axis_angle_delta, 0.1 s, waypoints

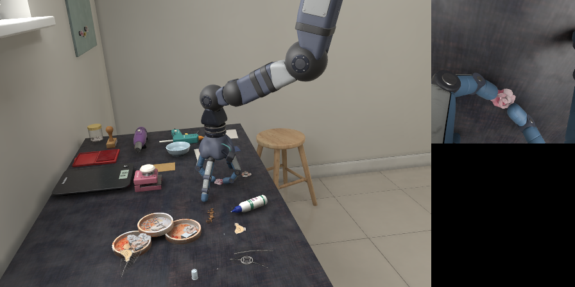R 308 53 754, 0 0 -100, 96 29 0, 23, tips 0 -20 132, 104 0 137, 0 19 132, -104 0 137. Base. Camera -320 795 1255, 60 -71 -36, -78 -63 -6

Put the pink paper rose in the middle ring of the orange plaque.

position: 0.0 0.0 0.9; gripper: 2.0; thumb: 0.0 0.1 -0.1; index: 0.0 0.0 0.0; middle: 0.0 -0.1 -0.2; ring: 0.0 0.0 0.0
base: 0.0 0.0 0.0
